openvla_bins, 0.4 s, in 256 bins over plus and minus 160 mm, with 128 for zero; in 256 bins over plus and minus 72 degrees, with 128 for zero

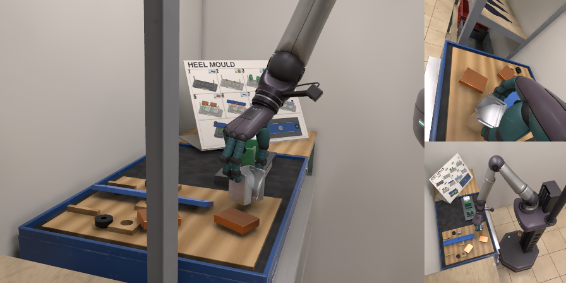R 72 62 848, -3 97 25, -78 13 -62, 52, tips 15 13 124, 24 80 125, 6 80 125, -9 40 61, -21 39 54. Base. Camera 357, 3 -97 -25

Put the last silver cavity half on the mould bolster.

131 66 128 128 136 130 99 128 128 128 128 128 128 128 128 129 128 128 127 127 129 126 128 128 128
